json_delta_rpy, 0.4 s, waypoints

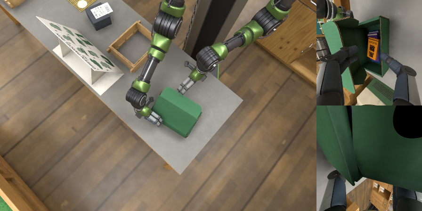R 592 -272 44, 36 68 -64, 23 60 77, 30, tips 0 -24 146, 12 23 147, -12 23 147. L 433 -156 166, 49 -42 -76, -58 50 -65, 52, tips 0 35 145, 12 -34 146, -12 -34 146. Base. Camera 831 -288 1167, -29 1 -96, -12 99 5

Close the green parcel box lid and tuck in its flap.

{"right": {"position": {"x": -0.4, "y": 0.4, "z": -0.6}, "rotation": {"roll": -0.1, "pitch": -0.1, "yaw": 0.1}, "thumb": {"thumb_x": 0.0, "thumb_y": -0.5, "thumb_z": -0.1}, "index": {"index_x": 0.0, "index_y": -0.6, "index_z": 0.0}, "middle": {"middle_x": 0.0, "middle_y": -0.6, "middle_z": 0.2}}, "left": {"position": {"x": 11.8, "y": -4.4, "z": 41.5}, "rotation": {"roll": -0.9, "pitch": -1.1, "yaw": -0.5}, "grip": 0.44, "thumb": {"thumb_x": 0.0, "thumb_y": 1.0, "thumb_z": 0.0}, "index": {"index_x": 0.0, "index_y": -1.0, "index_z": 0.0}, "middle": {"middle_x": 0.0, "middle_y": -3.6, "middle_z": 0.0}}}
